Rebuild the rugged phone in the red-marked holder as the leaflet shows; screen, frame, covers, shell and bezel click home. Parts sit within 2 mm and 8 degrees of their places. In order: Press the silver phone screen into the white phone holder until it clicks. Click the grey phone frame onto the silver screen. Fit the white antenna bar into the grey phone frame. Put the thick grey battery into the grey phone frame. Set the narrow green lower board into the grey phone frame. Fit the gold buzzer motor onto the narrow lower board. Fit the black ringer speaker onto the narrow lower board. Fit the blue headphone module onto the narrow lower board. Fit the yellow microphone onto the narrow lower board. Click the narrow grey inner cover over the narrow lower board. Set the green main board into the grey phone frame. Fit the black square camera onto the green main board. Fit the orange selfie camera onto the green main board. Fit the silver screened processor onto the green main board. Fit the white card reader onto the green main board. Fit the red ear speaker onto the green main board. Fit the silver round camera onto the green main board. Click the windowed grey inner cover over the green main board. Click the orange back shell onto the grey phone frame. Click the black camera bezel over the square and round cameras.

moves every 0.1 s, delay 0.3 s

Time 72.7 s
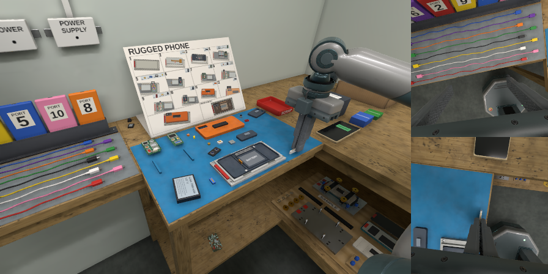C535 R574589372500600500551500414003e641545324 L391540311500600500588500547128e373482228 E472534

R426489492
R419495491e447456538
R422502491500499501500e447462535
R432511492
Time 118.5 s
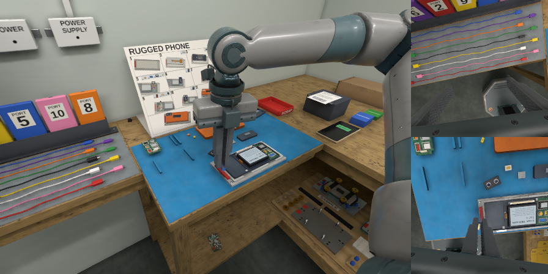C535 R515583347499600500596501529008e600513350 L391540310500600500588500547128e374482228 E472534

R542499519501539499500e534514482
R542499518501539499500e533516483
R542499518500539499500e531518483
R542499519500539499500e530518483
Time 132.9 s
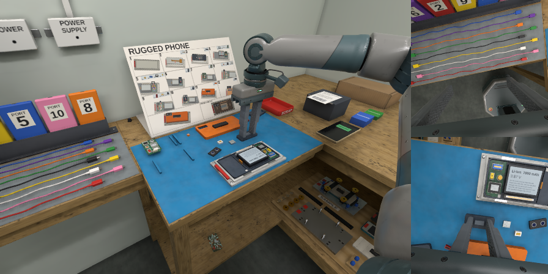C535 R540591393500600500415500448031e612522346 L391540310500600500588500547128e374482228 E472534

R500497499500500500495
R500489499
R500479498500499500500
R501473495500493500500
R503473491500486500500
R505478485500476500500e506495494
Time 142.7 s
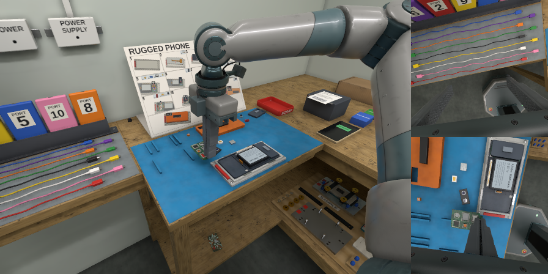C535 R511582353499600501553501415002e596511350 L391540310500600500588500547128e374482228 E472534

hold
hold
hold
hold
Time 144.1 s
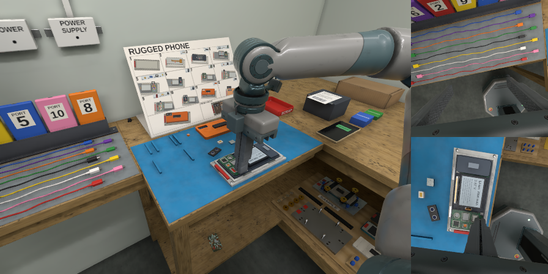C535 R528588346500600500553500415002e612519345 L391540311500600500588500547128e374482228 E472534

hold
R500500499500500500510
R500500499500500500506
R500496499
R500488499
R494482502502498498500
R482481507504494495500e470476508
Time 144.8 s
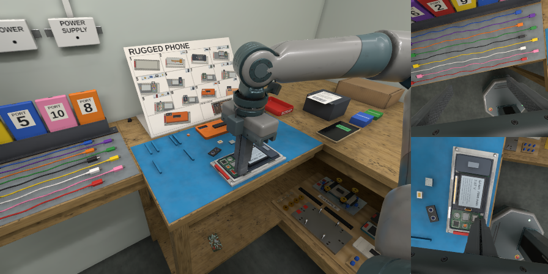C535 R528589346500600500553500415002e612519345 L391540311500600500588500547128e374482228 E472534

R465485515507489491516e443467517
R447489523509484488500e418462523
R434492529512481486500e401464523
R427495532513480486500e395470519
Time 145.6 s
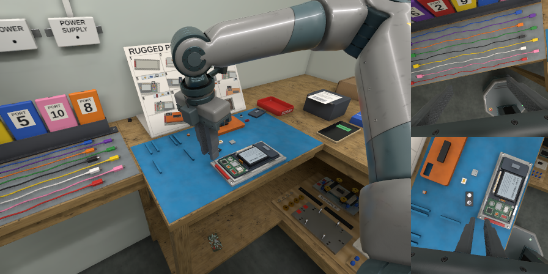C535 R508582355514598513569500428021e583505352 L391540311500600500588500547128e374482228 E472534

R424497541518479490500e415501494
R424497543518479491500e421505491
R426497547519478492500e428508489
R427497550520478493500e435511488
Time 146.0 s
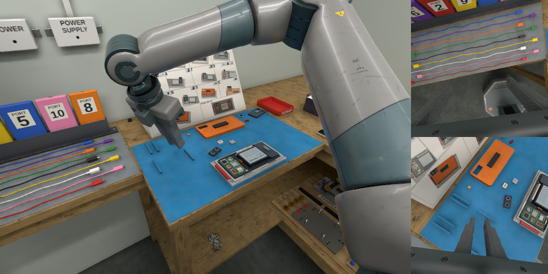C535 R482581368523591535584499446021e552501354 L391540310500600500588500547128e374482228 E472534

R429497554522477494500e443514489
R432496558524475495500e452516491
R437496564525474497500e465518496
R445496569527472498500e478520501
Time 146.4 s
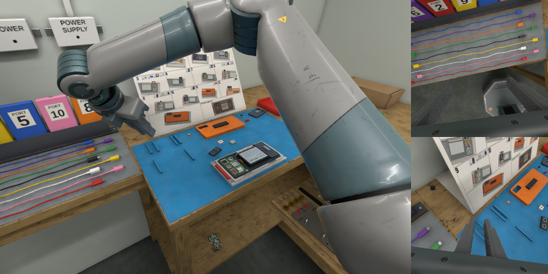C535 R458581383521580556594499467021e528502350 L391540310500600500588500547128e374482228 E472534

R457503568526473499500e491523508
R472515561523475500500e504534518
R485520545517481501500e512539523
R494517527
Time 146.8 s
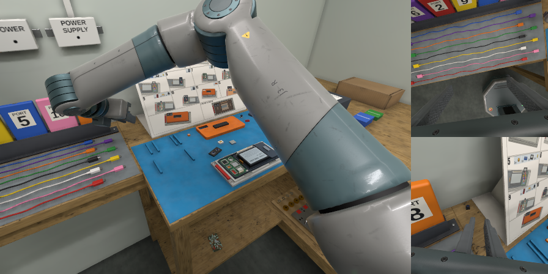C535 R439581403505561579600500493021e515507348 L391540310500600500588500547128e374482228 E472534

R499508513506494501500
R501501504503498501500
hold
hold
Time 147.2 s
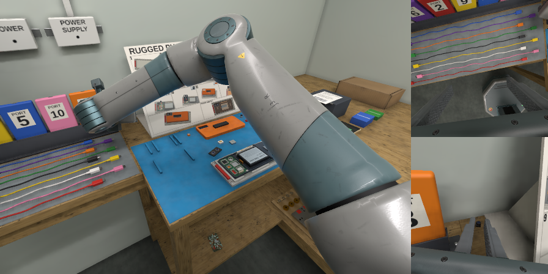C535 R433586416490548587599499512021e516517353 L391540310500600500588500547128e374482227 E472534

hold
hold
hold
R503499501
hold
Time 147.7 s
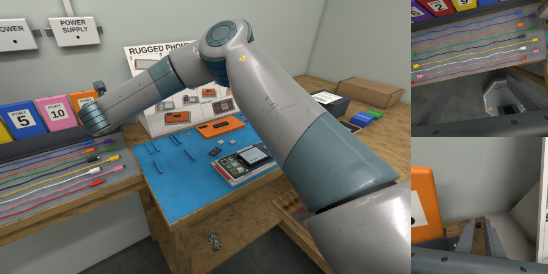C535 R433586417488545588599500513021e517518354 L391540310500600500588500547128e374482227 E472534

hold
hold
hold
R500505506
R498510512500501500500
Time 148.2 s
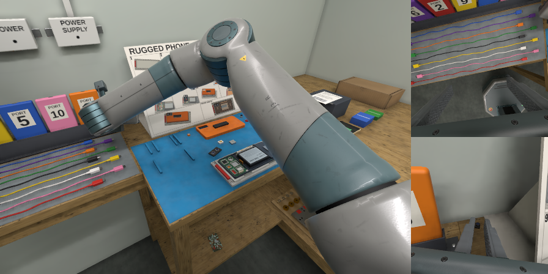C535 R433586417488545588599500513021e518518354 L391540310500600500588500547128e374482227 E472534

R498512515
R498510512
hold
R501502503500500501488
R501500501
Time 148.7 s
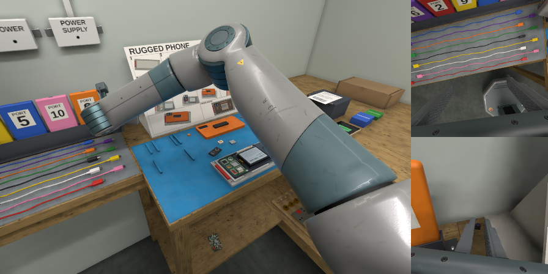C535 R433588420489545588599500513021e516521355 L391540310500600500588500547128e374482228 E472534

hold
R501499500500500500500
R501498498
R503492490500500500496
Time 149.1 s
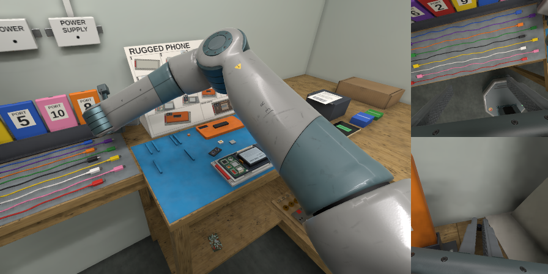C535 R432590422489545588599500512013e516522355 L391540310500600500588500547128e374482227 E472534

R505484480500501500500
R508479467500506500500
R512478457500512500500
R524484443500520500500e475484482
R538489433500527500500e473486481
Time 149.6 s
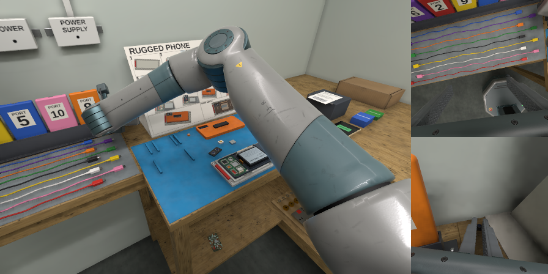C535 R432589420489545588599500512013e517521355 L391540310500600500588500547128e374482227 E472534

R555494429500531500500e478488484
R568496431500532499500e487488488
R578498437500531499500e492476484
R584498442500530499500e497468481
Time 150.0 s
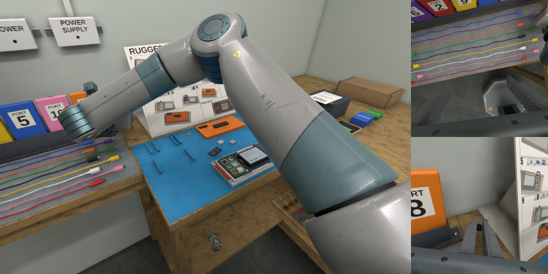C535 R438583404503545589600501496013e512515350 L391540310500600500588500547128e374482227 E472534

R589498448500529499500e501461478
R592498452500529499500e509466484
R594499456499529499500e513466485
R595499458499529499500e519472490
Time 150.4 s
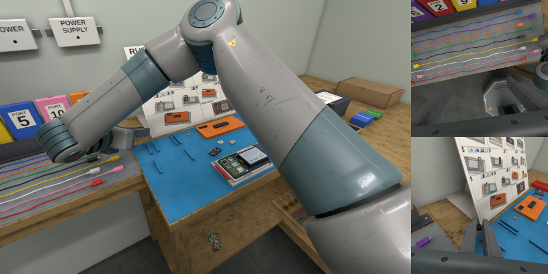C535 R457583386528546585595501468013e510508346 L391540310500600500588500547128e374482228 E472534

R596499460499529500500e526478497
R594499462500529500500e533486505
R583499467500527500500e534492510
R568500473500524500500e530497510
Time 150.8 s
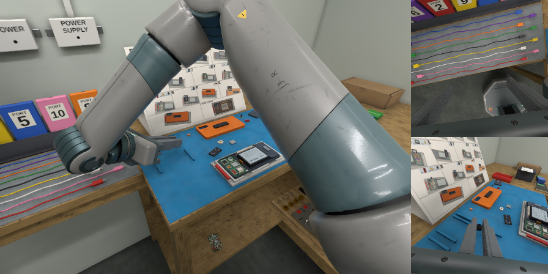C535 R488583370554545571580500440013e513497341 L391540310500600500588500547128e374482228 E472534

R545500482499517499500
hold
hold
R504499498500501500500
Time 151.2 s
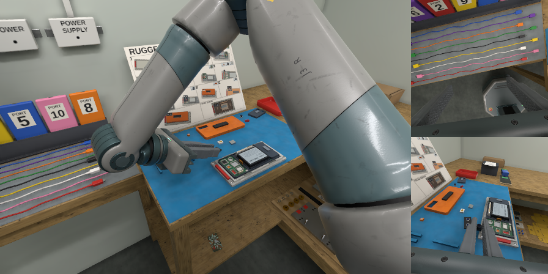C535 R511583361570546556562501422013e523492342 L391540310500600500588500547128e374482228 E472534

hold
hold
R501504499
R500508499
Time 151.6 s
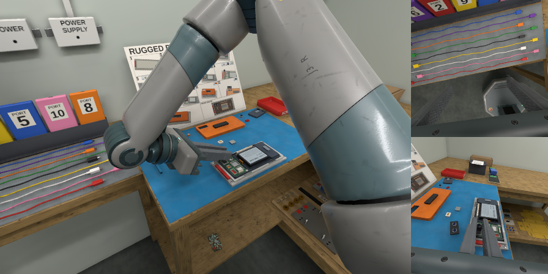C535 R520583358576545547553500415013e526492343 L391540310500600500588500547128e374482228 E472534

R500510499
R501508499
R501506499
R501504499
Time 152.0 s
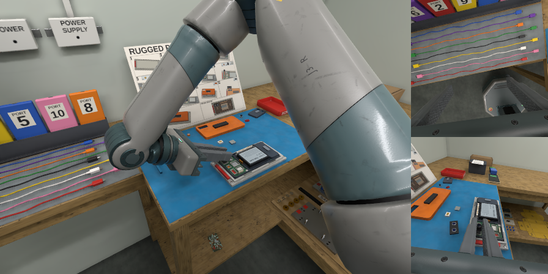C535 R520584357576545547553500415013e526493344 L391540310500600500588500547128e374482228 E472534

hold
R501502500
hold
hold
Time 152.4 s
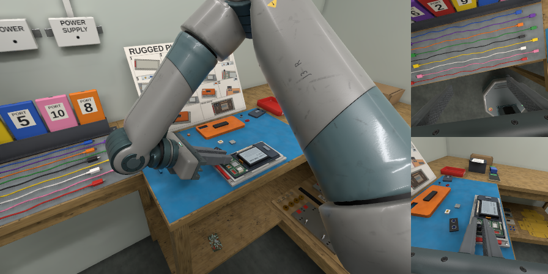C535 R520586357576545547553500415013e525494344 L391540310500600500588500547128e374482228 E472534

hold
R501500500500500500510
R501500500500500500503
R501496500
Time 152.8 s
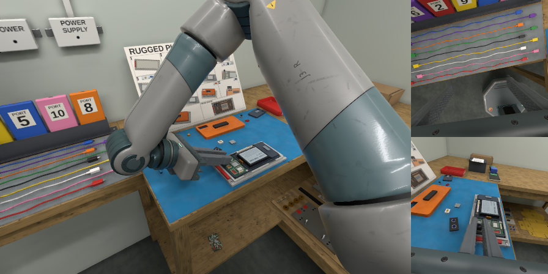C535 R520586357576545547553500415013e525495345 L391540310500600500588500547128e374482228 E472534

R501488499
R498483503498500504500
R492482511495500509500
R485487522490499516500
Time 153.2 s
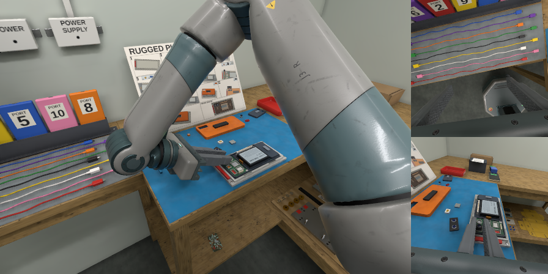C535 R520586357576545547553500415016e525495344 L391540310500600500588500547128e374482228 E472534

R476492533486497523503
R470497541482496529500e566504515
R467499545480496532500e567513518
R466500546479496533500e563521519
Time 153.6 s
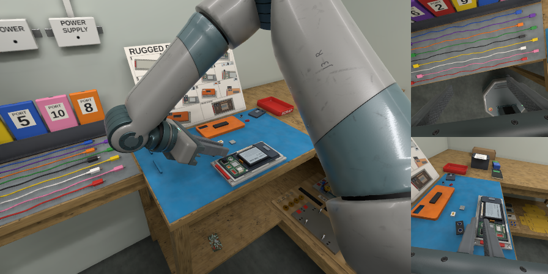C535 R517581361571556544553499415016e532491344 L391540310500600500588500547128e374482228 E472534

R465501547478496533500e556529521
R465502547478496533500e547535521
R465503547478496533500e538540521
R467508544480496531500e527543521
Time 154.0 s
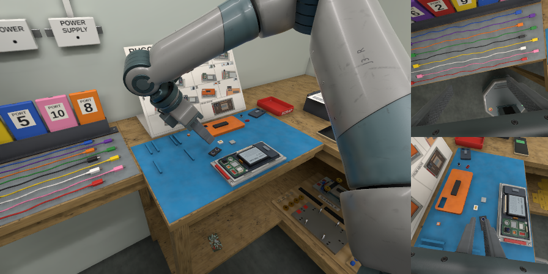C535 R506581375546584530556499417019e552493349 L391540310500600500588500547128e374482228 E472534

R472515538482496527500e518543520
R480518527487497520500
R488514516
hold
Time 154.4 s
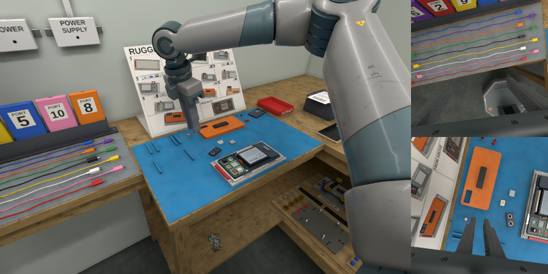C535 R495583389514599509560499420019e565504355 L391540310500600500588500547128e374482227 E472534

hold
hold
hold
hold
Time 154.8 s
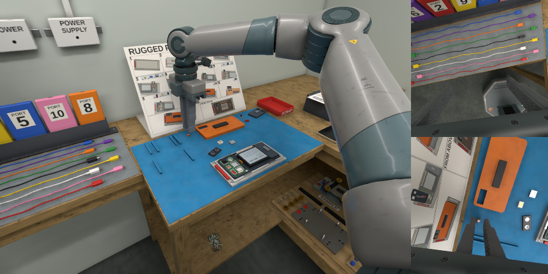C535 R491587394500600500561500421019e568513359 L391540310500600500588500547128e374482227 E472534

hold
hold
R499499498
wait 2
R499499498
hold
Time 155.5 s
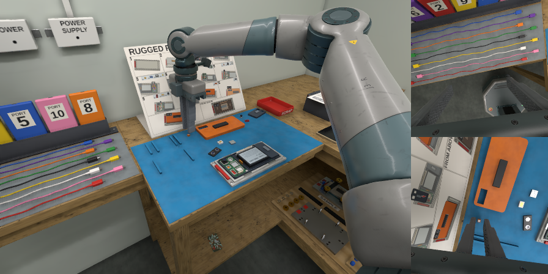C535 R491587395500600500562500421019e568513359 L391540310500600500588500547128e374482227 E472534

hold
hold
R501507499
R501514500
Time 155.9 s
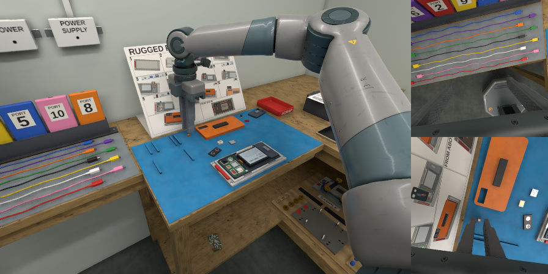C535 R490587394500600500561500421019e568513359 L391540310500600500588500547128e374482227 E472534

R501516500
R500513500
hold
R501503499500500500481
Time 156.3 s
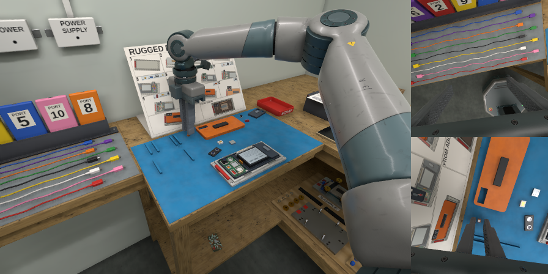C535 R490590394500600500561500421019e568514360 L391540310500600500588500547128e374482227 E472534

hold
R501500499
hold
R500498499
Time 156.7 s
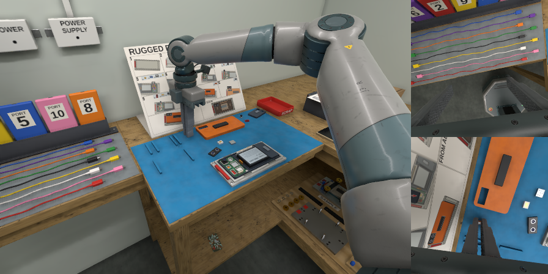C535 R490593394500600500561500421007e568516360 L391540310500600500588500547128e374482227 E472534

R500490499
R501480498500499500500
R506472492500493500500e504488494
R512471483500485500500e513488493
R520477472500474500500e524491492
R526485463500465500500e533498493
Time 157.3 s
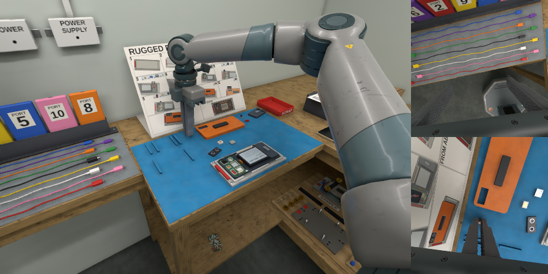C535 R490592394500600500561500421007e568515360 L391540310500600500588500547128e374482227 E472534

R529492457500460500500e537501492
R531496455499457500500e539505492
R532498454499457500500e538506492
R532499454499456499500
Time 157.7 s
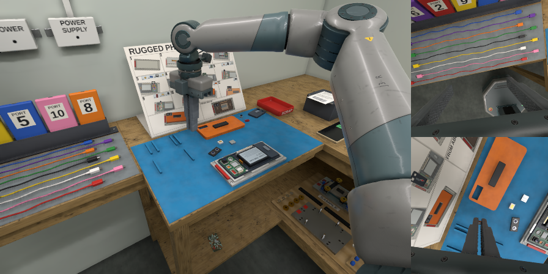C535 R495583388500600501578500437007e575512357 L391540310500600500588500547128e374482227 E472534

R532499454500456500500
R532499454500456500500
R532499454499456500500e533511490
R531500455499457499500e531510490
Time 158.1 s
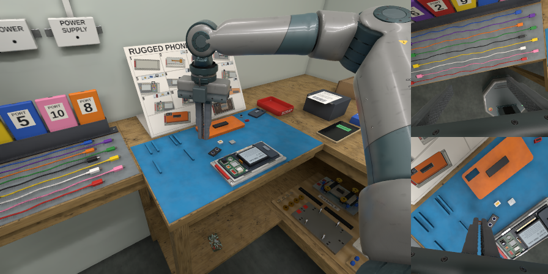C535 R505582374500600501598500479007e588513355 L391540310500600500588500547128e374482228 E472534

R527506460499462499500e526510491
R522511467499469499500
R515511478499480499500
hold
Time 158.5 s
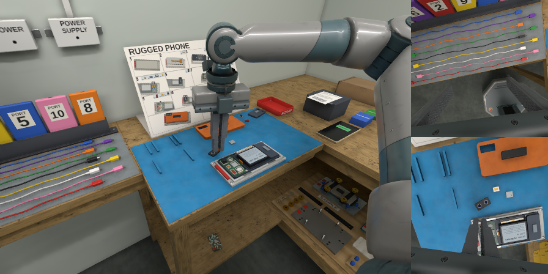C535 R515582360499600501596500527007e599516351 L391540310500600500588500547128e374482228 E472534

R503502495500496500500
hold
hold
hold
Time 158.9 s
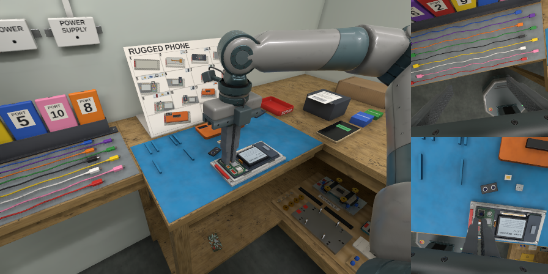C535 R520585352500600500586500552007e605519350 L391540310500600500588500547128e374482228 E472534

R500504499
R500509499
R500510499
R500508499
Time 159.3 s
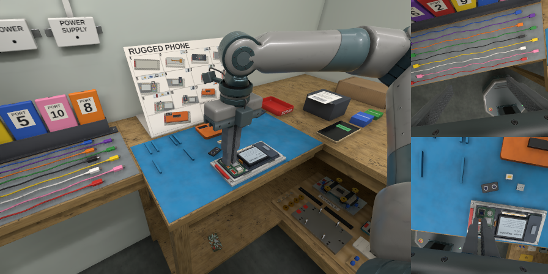C535 R520585351500600500585500553007e605519350 L391540310500600500588500547128e374482228 E472534

R500505499
R500503499
hold
hold
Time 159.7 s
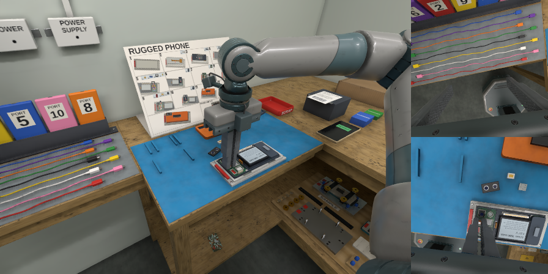C535 R520588351500600500585500553007e605521350 L391540310500600500588500547128e374482228 E472534

R500501499500500500510
R500501499500500500504
R500499500
R500492500
R500485500500501500500
